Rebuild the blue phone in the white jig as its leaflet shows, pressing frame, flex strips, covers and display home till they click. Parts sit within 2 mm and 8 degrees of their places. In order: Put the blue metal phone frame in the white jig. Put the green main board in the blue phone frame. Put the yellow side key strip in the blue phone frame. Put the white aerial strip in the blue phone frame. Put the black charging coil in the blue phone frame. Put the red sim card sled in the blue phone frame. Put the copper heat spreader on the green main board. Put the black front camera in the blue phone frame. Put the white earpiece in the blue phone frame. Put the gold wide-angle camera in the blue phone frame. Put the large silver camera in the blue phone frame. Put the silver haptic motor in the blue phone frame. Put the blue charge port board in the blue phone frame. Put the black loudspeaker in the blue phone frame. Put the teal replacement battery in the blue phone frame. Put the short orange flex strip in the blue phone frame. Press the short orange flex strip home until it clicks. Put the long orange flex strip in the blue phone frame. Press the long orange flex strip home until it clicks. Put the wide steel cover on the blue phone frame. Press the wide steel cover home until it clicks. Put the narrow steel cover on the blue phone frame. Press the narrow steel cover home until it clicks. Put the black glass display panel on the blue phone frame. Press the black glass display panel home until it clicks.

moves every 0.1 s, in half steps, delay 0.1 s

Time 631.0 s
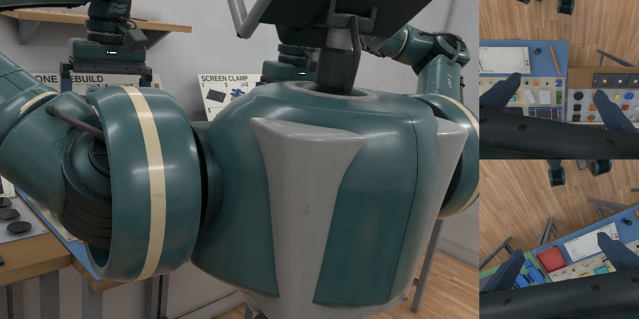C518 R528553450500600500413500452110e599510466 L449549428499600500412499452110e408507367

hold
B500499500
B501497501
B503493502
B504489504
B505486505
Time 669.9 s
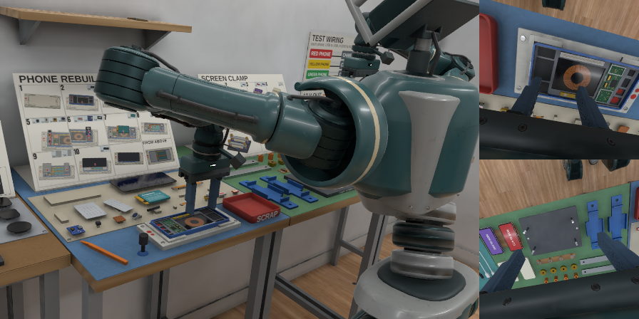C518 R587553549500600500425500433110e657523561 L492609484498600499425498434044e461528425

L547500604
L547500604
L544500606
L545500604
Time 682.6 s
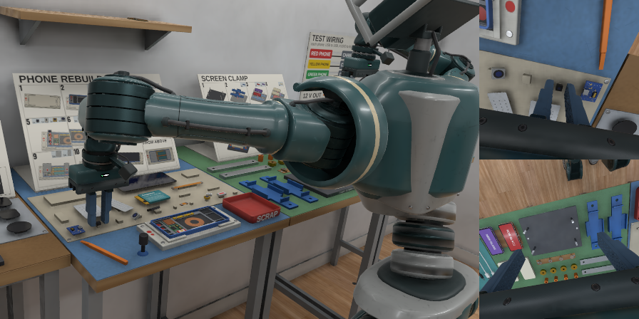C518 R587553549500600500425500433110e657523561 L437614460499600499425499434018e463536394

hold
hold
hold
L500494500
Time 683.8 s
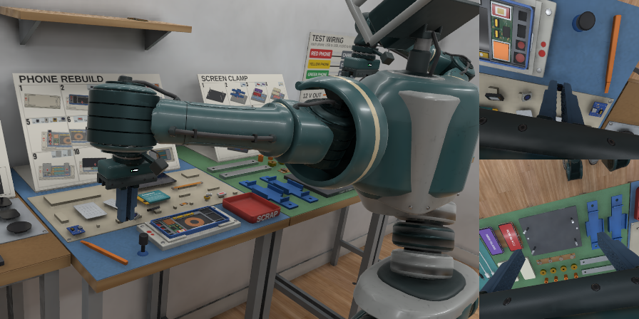C518 R587553549500600500425500433110e657523561 L457609457498600499426498433008e467537384

L597500485500496498500
L585502486
L565508489
L541512493
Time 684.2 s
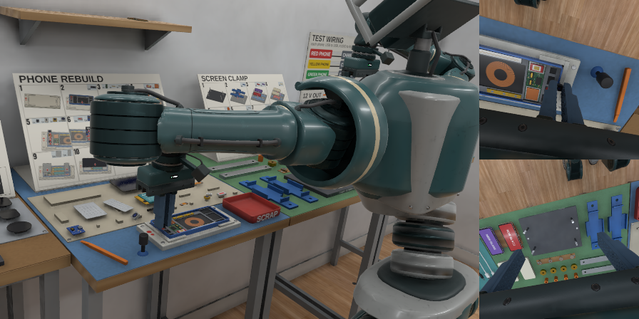C518 R587553549500600500425500433110e657523561 L474609454498600499427498432008e469539381

L518512497
L504508500498500500500
L500504500
hold
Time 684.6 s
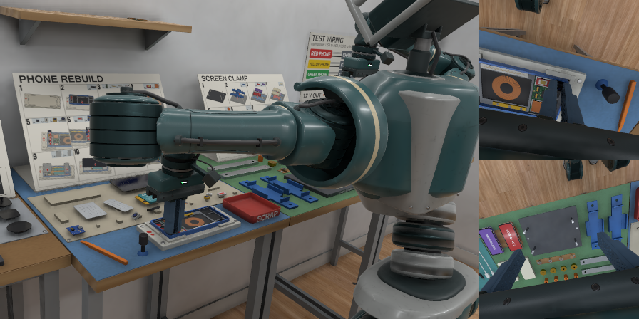C518 R587553549500600500425500433110e657523561 L477611454498600498427497432008e468539382

hold
L500500500500500500504
hold
hold
hold
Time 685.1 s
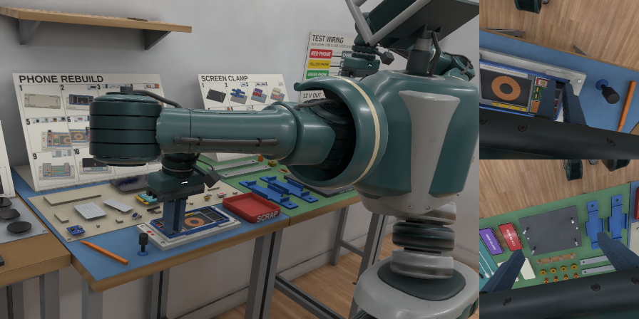C518 R587553549500600500425500433110e657523561 L477611454498600498427497432012e468539382

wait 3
L500490500
L500482502500498500512
L505486518502484500500e493484518
L509494541500466500500
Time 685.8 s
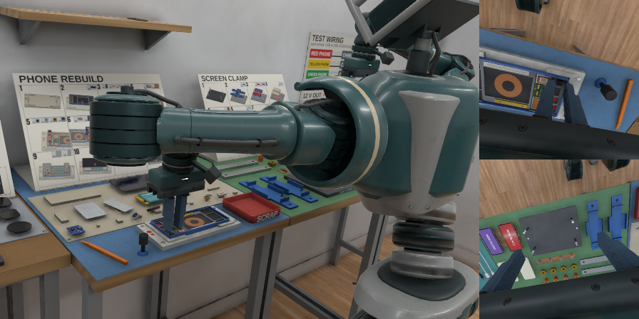C518 R587553549500600500425500433110e657523561 L477609455498600499430498429024e468538383

L515500565500440500500
L520502580500418498500
L524500590502408498500e474478602
L523500592502406500500e482480607
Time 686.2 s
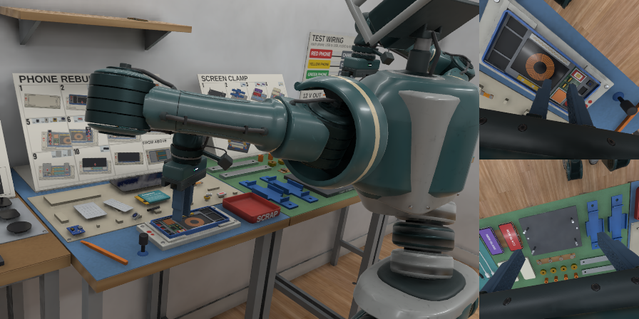C518 R587553549500600500425500433110e657523561 L481609471499600498476498403024e462533403

L523500594500406500500e490484608
L523500594500406500500e498490606
L523498596502404500500e505494599
L523500594502404500500e511496595
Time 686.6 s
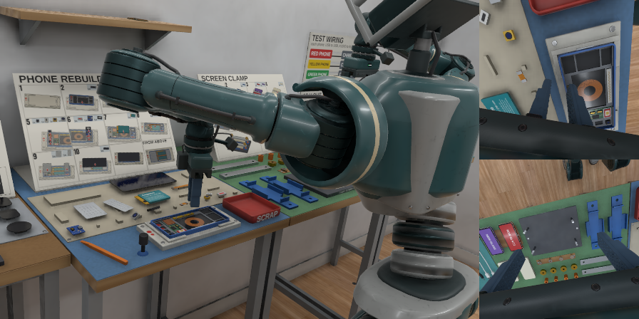C518 R587553550500600500425500433110e657523561 L486608491499600498543499410024e461530425

L523500594502406500500e517498593
L523500594502406500500e522500588
L522502590502406500500e524504580
L520504584502410500500e527502572
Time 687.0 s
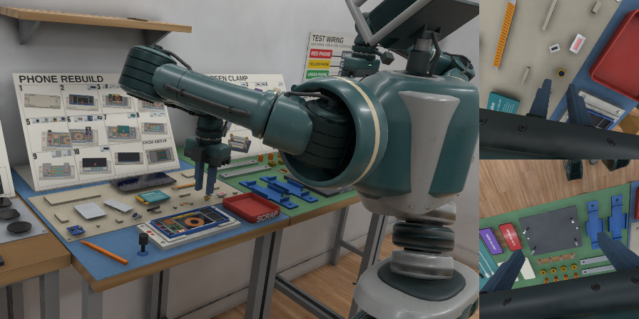C518 R587553550500600500425500433110e657523561 L491609511500600499591500458024e465530445

L514512561502428500500
L507520537500450500500
L503514516500474500500
hold
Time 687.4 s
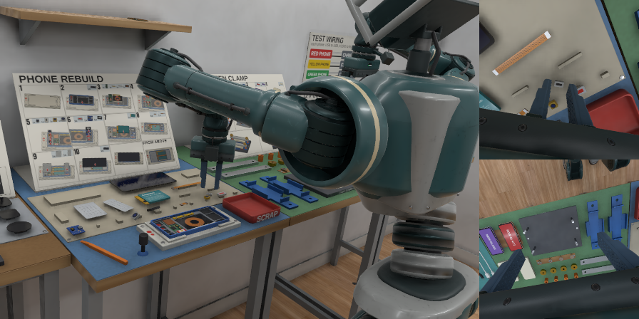C518 R587553550500600500425500433110e657523561 L493611520500600499600500496024e469532453

L500500500
hold
L500504500
L500516500
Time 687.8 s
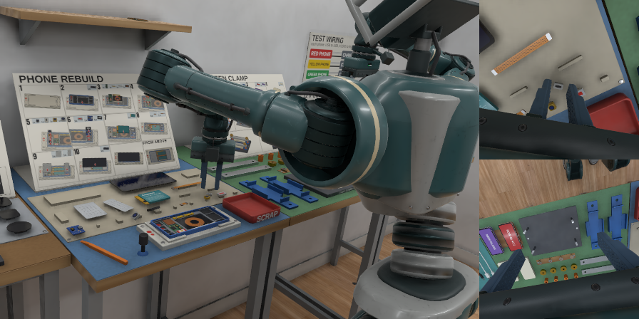C518 R587553549500600500425500433110e657523561 L493612520500600500600500496024e469532453

L500528500
L500522500
L500508500
hold
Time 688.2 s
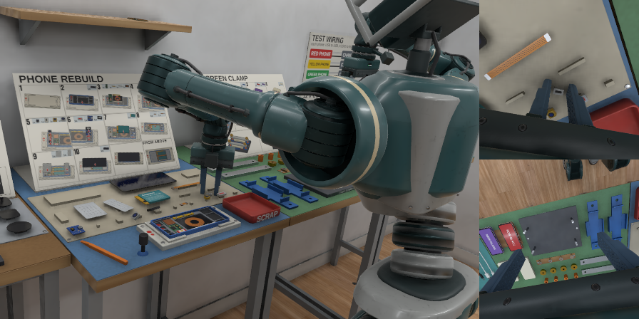C518 R587553549500600500425500433110e657523561 L493616520500600500600500496024e469534454

hold
L500500500500500500488
hold
hold
hold
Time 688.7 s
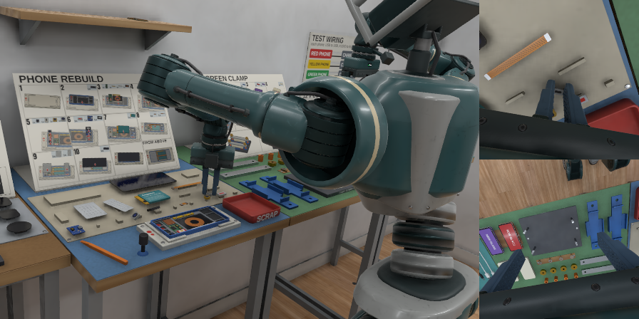C518 R587553549500600500425500433110e657523561 L493616520500600500600500496014e469534454

L500494500500500500497
L500482500
L499472492
L494468475500502500500
L486474451500510500500
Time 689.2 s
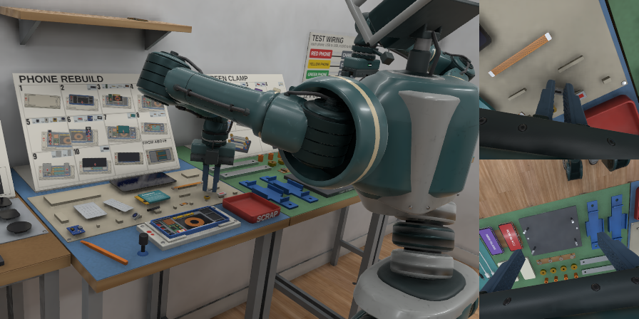C518 R587553550500600500425500433110e657523561 L493611519500600500600500496014e468532451

L477486424500524500500
L471496408498536500500
L471498402498540500500
L471498400500540500500e481496400
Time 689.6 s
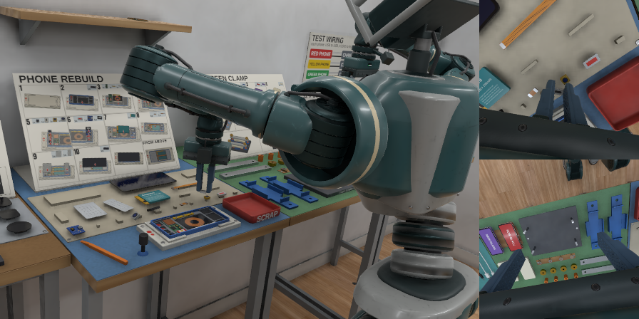C518 R587553549500600500426500433110e657523561 L488609503500600499597500477014e462530434

L471500398500540500500e488498395
L471500398500540500500e494506389
L469502400498538500500e502508390
L469500400498538500500
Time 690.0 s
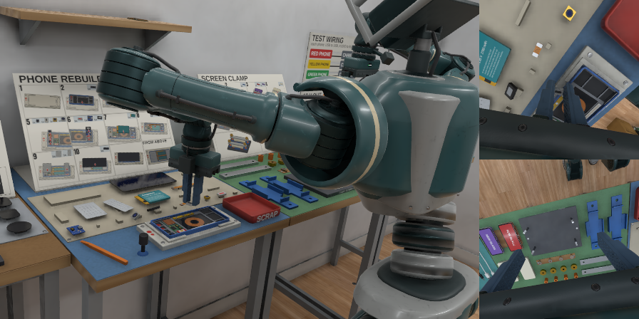C518 R587553550500600500425500433110e657523561 L482609481500600500586500450014e461531410

L471500402498540500500
L476502414498534500500
L481508434498526500500
L487514459500516500500
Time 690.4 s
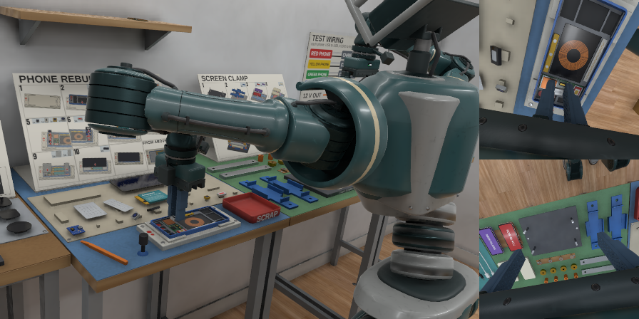C518 R587553549500600500426500433110e657523561 L476609462500600499571499429014e465535389

L493516481
L498514496
L500506502498500500500
hold
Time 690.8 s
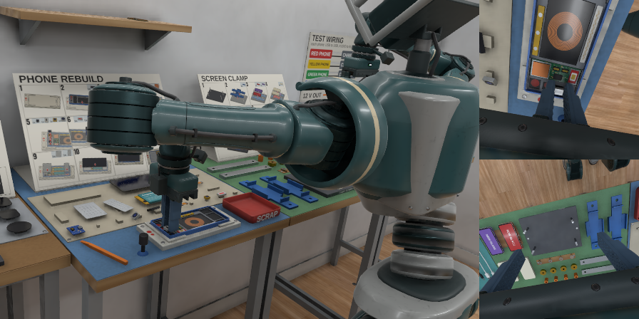C518 R587553549500600500425500433110e657523561 L475612458500600499567499426014e466537387

hold
L500500500
L500500500500500500504
hold
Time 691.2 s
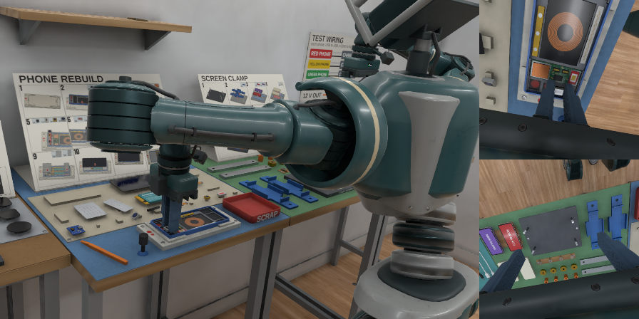C518 R587553549500600500425500433110e657523561 L475612458500600499567499426018e466537387

hold
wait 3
L500490500
L502482504500500500503
L507486521
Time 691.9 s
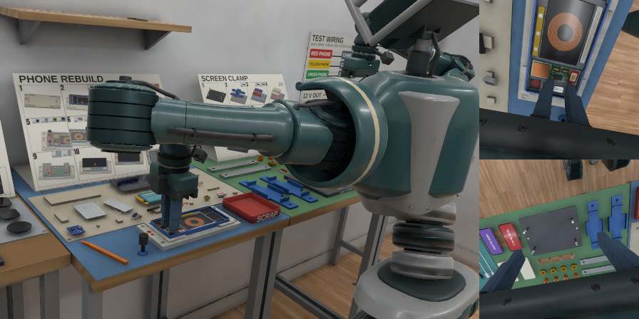C518 R587553549500600500425500433110e657523561 L475610458500600499567499426021e466536387

L515496543
L523500570
L530500588
L533500597
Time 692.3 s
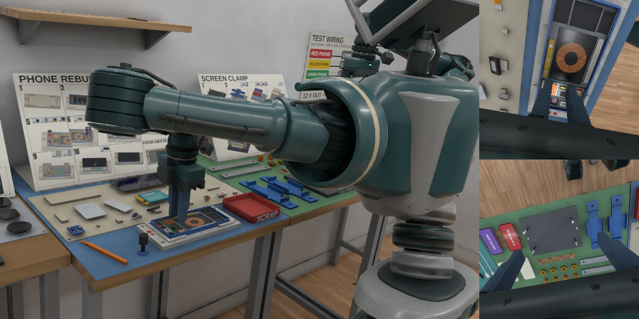C518 R587553549500600500425500433110e657523561 L479609472500600498567499426021e461533403

L533500599
L533500601
L533500601e508490611
L533500597502502500500
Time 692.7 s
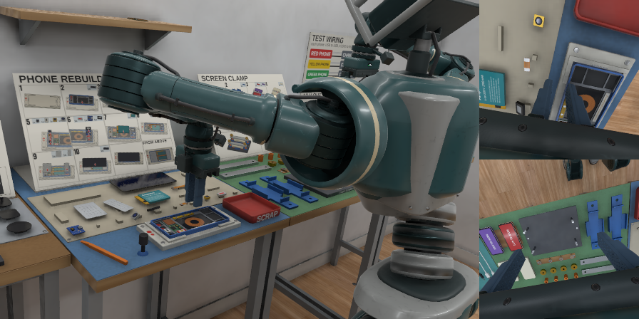C518 R587553549500600500425500433110e657523561 L486609493500600498567499426021e461531427

L530502590
L523510568
L515514545
L507512521
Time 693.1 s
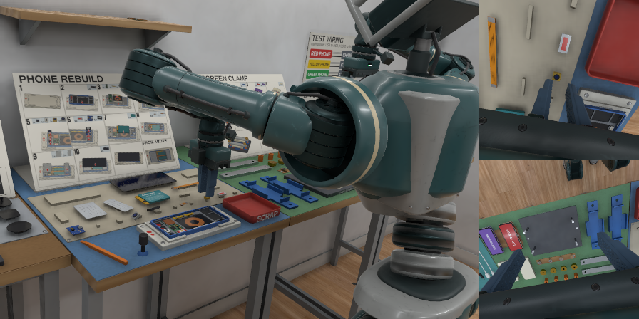C518 R587553550500600500425500433110e657523561 L492611508500600499566499425021e464532443

hold
L498500500
L498500500
hold
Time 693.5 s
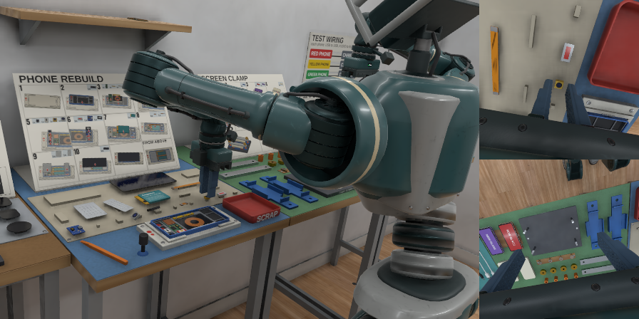C518 R587553549500600500426500433110e657523561 L492612509500600499566499425021e465533443

L500508500
L500514500
L500512500
hold
hold
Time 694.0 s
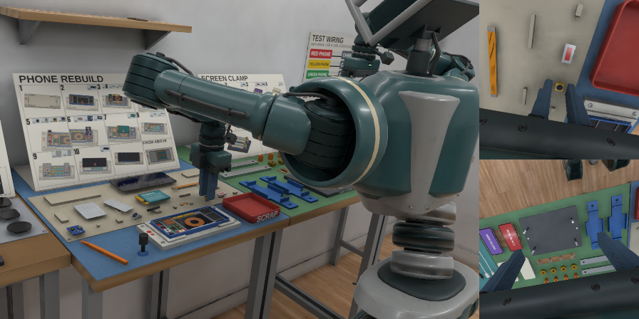C518 R587553550500600500425500433110e657523561 L492614509500600499566499425021e465534444

hold
L500500500500498500488
hold
hold
hold
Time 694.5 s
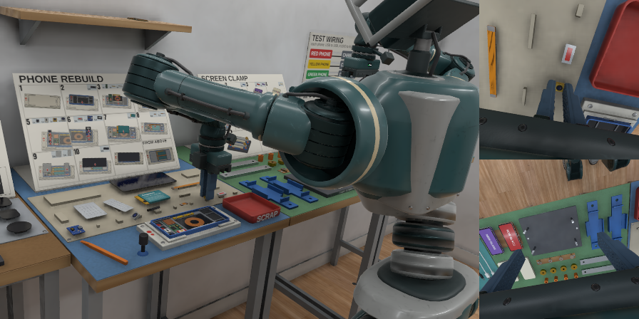C518 R587553549500600500425500433110e657523561 L492614509500600499567500426012e465534444

L500494500
L500486500
L497478492
L490476475
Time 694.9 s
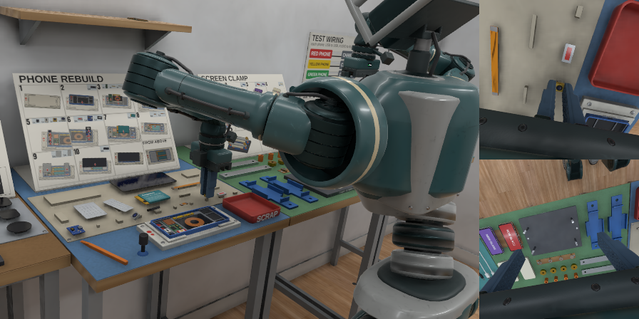C518 R587553550500600500425500433110e657523561 L491611508500600499567500426012e464532443

L479482452
L467490427
L460498411e483492405
L459500407498502500500
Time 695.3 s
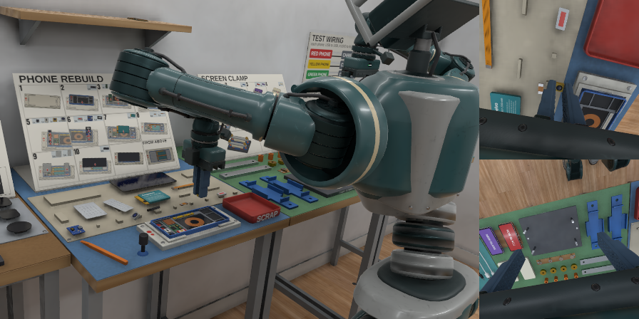C518 R587553549500600500425500433110e657523561 L485609494500600499567500426012e461531427

L461500407
L459500405
L459500403
L461500407
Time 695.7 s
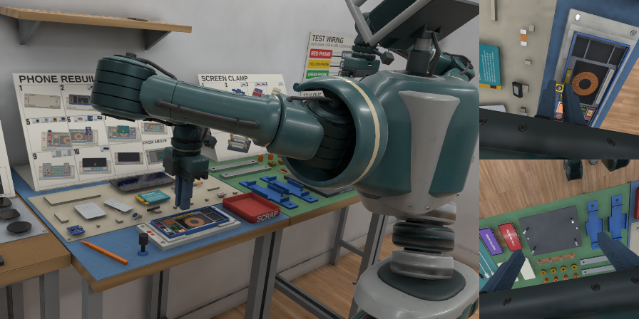C518 R587553549500600500425500433110e657523561 L477609474500600499566499425012e461533404

L466504419
L472508438
L483512463
L491512483
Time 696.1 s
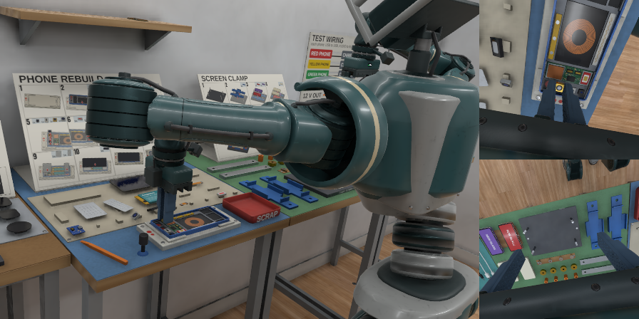C518 R587553549500600500425500433110e657523561 L471610461500600499566499425012e465537389

L498508496
L500504500
hold
hold
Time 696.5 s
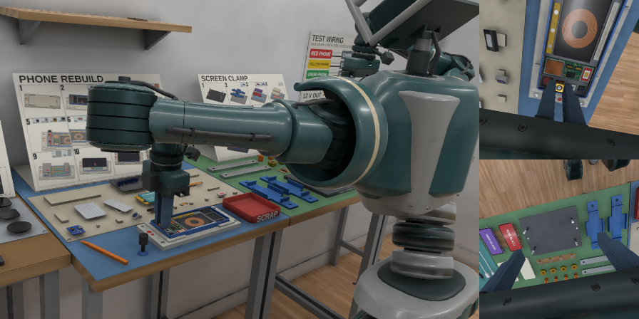C518 R587553549500600500425500433110e657523561 L471611460500600498566499425012e465537388

hold
L500504500
L500506500
L500506500
hold
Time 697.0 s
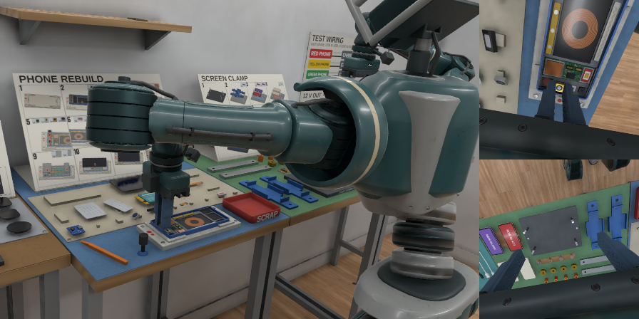C518 R587553549500600500425500433110e657523561 L471612460500600498566499425012e465537389

hold
hold
L500500500500500500504
hold
hold
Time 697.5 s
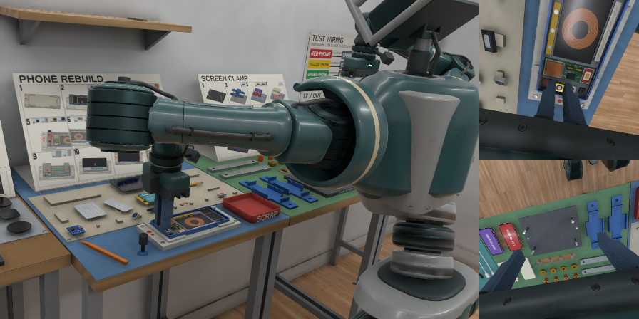C518 R587553549500600500425500433110e657523561 L471612460500600498566499425016e465537389

hold
hold
hold
L500490500
L498482502502500500509
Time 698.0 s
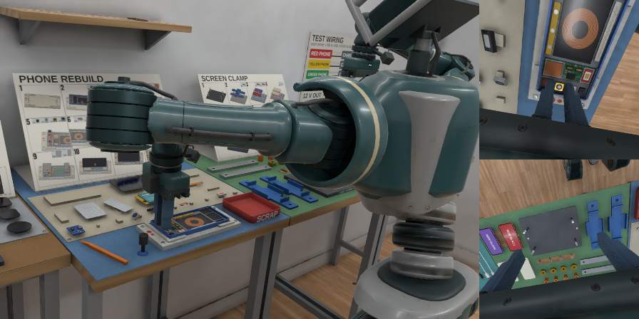C518 R587553549500600500425500433110e657523561 L471612460500600498566498425016e465537389

L489484507
L481492513502500496500e498490506
L468498524513502483500
L458500531524502470500
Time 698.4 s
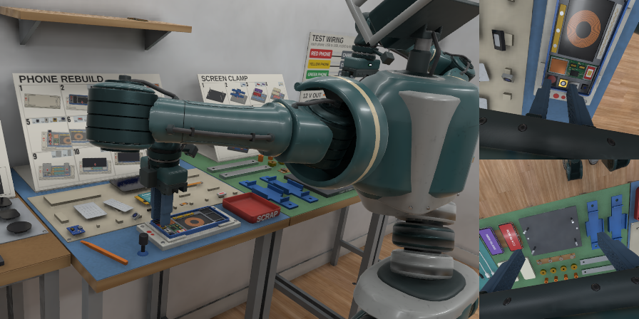C518 R587553550500600500425500433110e657523561 L468609462502600500566499425025e465536389

L450502532529500462500
L447500536531500462500
L451504535531502464500
L458510529531502466500
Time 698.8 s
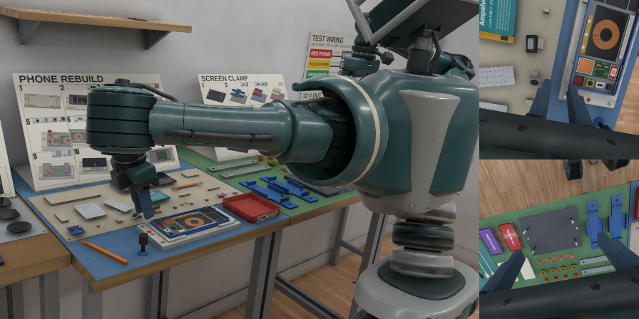C518 R587553549500600500425500433110e657523561 L458609469529593521565497424025e465539390

L470516520524500472500
L483516511517500481500
L494510506509500491500
hold
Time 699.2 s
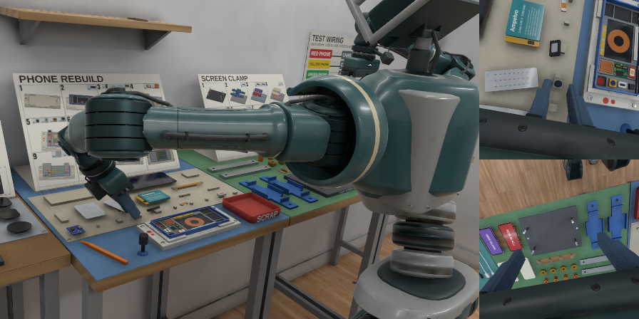C518 R587553550500600500425500433110e657523561 L452612473546582535564497423025e463542393

hold
hold
L506508502502500500500
L512514505504500500500
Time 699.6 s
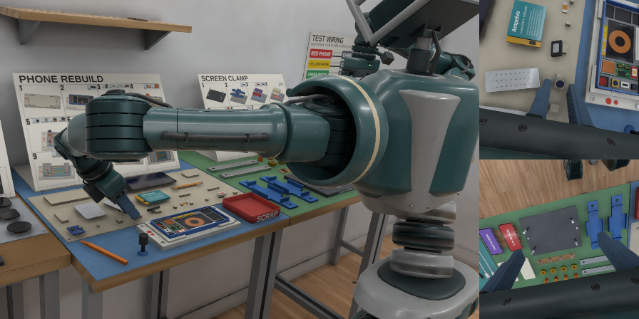C518 R587553549500600500425500433110e657523561 L453613473546581536564498423025e463542393

L510510505504500500500
hold
L500500500
hold
L500500500500500500488
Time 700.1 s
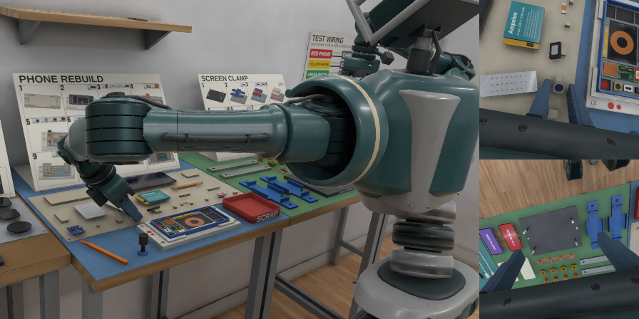C518 R587553549500600500425500433110e657523561 L454614474546581537564499423025e464543393

hold
hold
hold
L500498500
L496490498500500500497
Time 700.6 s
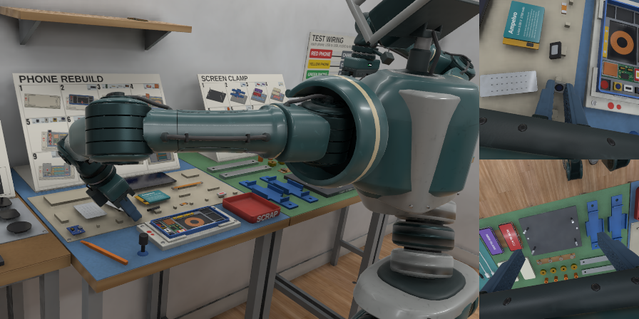C518 R587553549500600500425500433110e657523561 L454614474546581537564499423015e464543393

L494482496
L500478494500500502500
L509480493496500504500
L519484487485500517500
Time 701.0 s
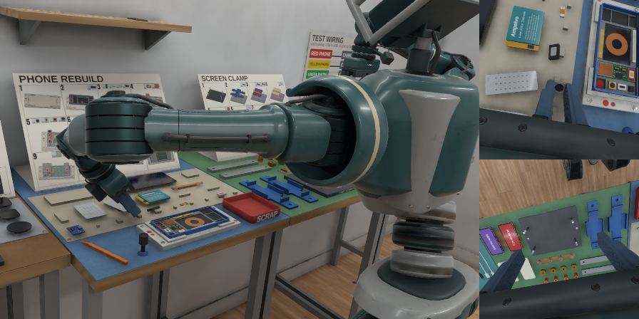C518 R587553549500600500425500433110e657523561 L454610473545582536564499423015e464542390

L529488482474500528500
L540492475467498536500e507476486
L544496471467498538500
L542498473467498538500
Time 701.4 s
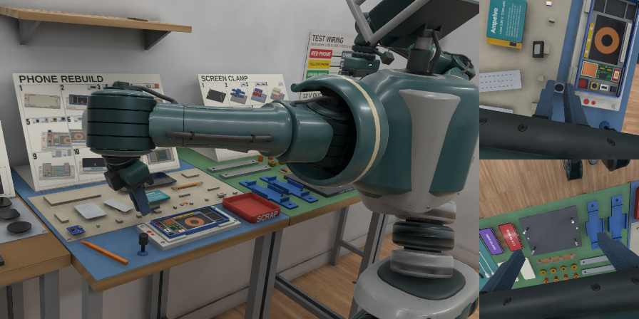C518 R587553549500600500425500433110e657522561 L462608468523596517565498424015e466538387

L536502477467498536500
L527506482474498528500
L517510487483498519500
L509512493491500509500
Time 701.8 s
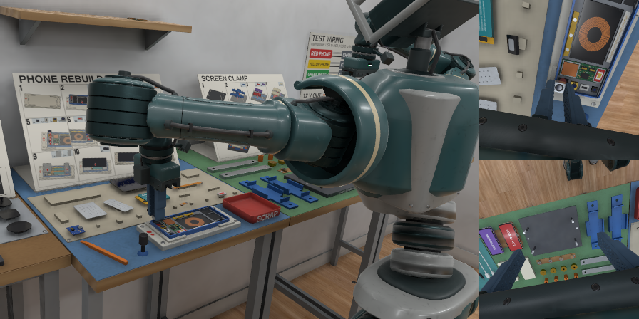C518 R587553550500600500425500433110e657522561 L467610464502600499567498425015e464536392

L504512498
hold
hold
hold
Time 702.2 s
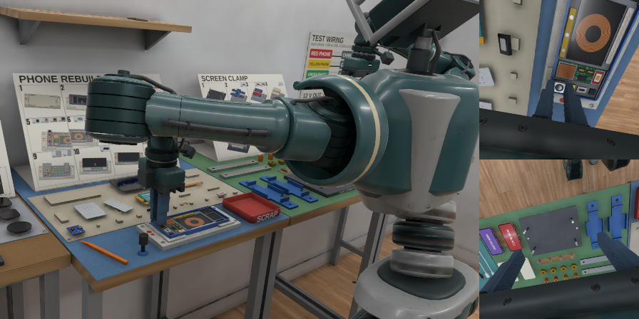C518 R587553549500600500425500433110e657522561 L468611464500600498566498425015e464536393

L498500500
hold
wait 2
L500500500500498500504
hold
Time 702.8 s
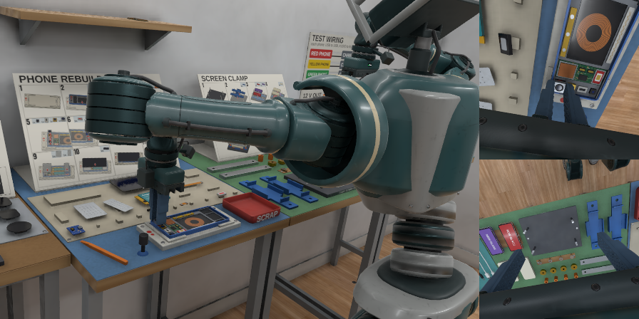C518 R587553549500600500425500433110e657522561 L468611464500600498566498425017e464536392

hold
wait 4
L500490500
L502482504500502500514
L511486519500514500500e495484518
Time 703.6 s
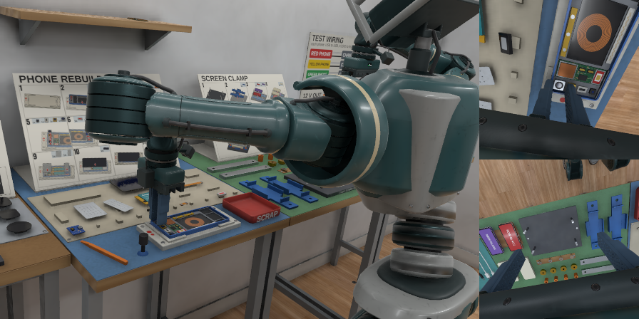C518 R587553549500600500425500433110e657522561 L468610464500600498567498426019e464535392

L525496538500528500500e489480545
L538500561500546500500
L548500578500564500500
L554500586500572500500
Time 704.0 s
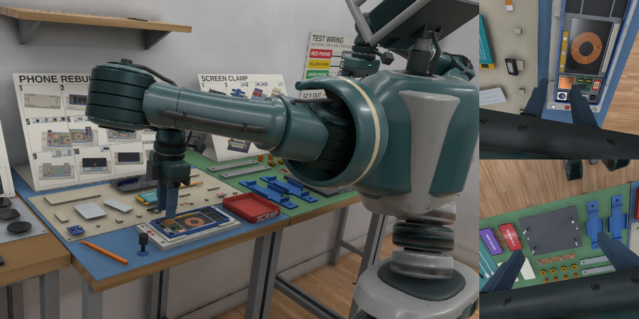C518 R587553549500600500425500433110e657523561 L473609473500600498546498411033e461532406

L556500586500574500500
L556500588502574498500e503490602
L556500588502572498500e511492603
L556500586502572500500e517496599
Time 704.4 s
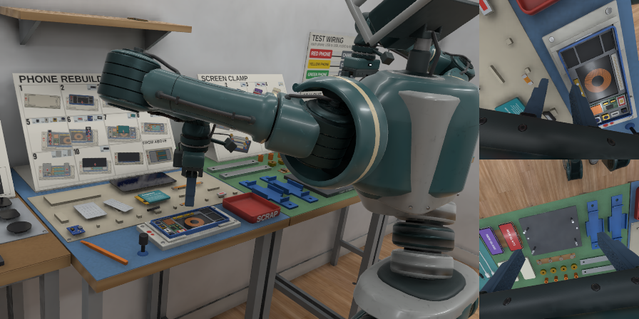C518 R587553549500600500425500433110e657523561 L485609492499600498493498400033e461530429

L556500586502574500500
L552502584500574500500
L548504580500570500500
L538512559502556500500
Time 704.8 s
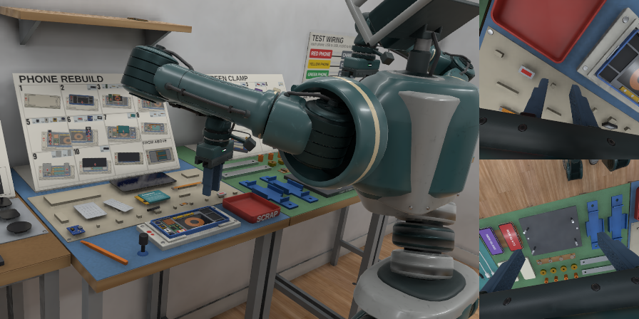C518 R587553549500600500425500433110e657523561 L497609510498600498443498418033e467531449

L523520536502538500500
L509516517502518500500
L502506506500506500500
hold
